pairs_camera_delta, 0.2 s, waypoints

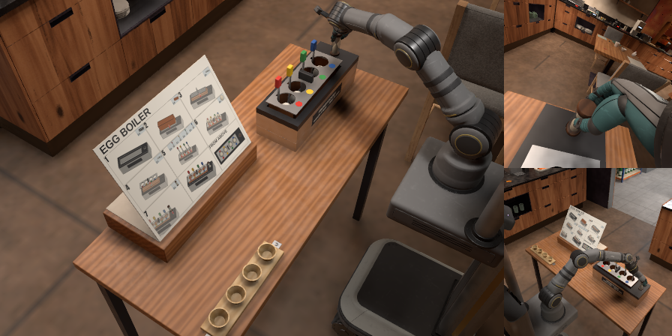R 285 -437 1669, -24 38 90, 74 -52 42, 22, tips 13 21 104, 17 55 106, 3 55 105. Base. Camera 1180, -1 -64 -77

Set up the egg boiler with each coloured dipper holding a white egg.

position x=+0 y=+6 z=+7 rotation rx=+0.5 ry=+0.4 rz=-0.3 grip=-15 thumb thumb_x=+1 thumb_y=+13 thumb_z=-3 index index_x=+0 index_y=-9 index_z=-2 middle middle_x=+1 middle_y=-4 middle_z=-1 | base forward=+0 left=+0 turn_left=+0.0
